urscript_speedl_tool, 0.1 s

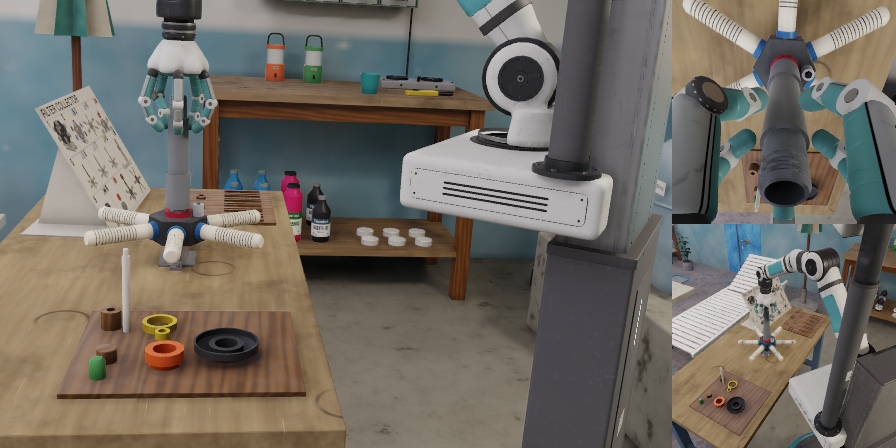R -272 230 1425, 0 100 0, 73 0 -69, 51, tips 0 -33 147, 32 -10 147, 20 27 146, -20 27 146, -31 -11 146. Base. Camera 482, 2 27 96, 100 -6 0

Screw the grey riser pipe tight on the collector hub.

speedl(in_tool([0.006, -0.001, 0.000, 0.01, -0.05, -0.68]), a=5)
rq_move(173)
set_thumb([0.000, 0.000, 0.000])
set_index([0.000, 0.000, 0.000])
set_middle([0.000, 0.000, 0.000])
set_ring([0.000, 0.000, 0.000])
set_little([0.000, 0.000, 0.000])
set_base([0.000, 0.000, 0.00])
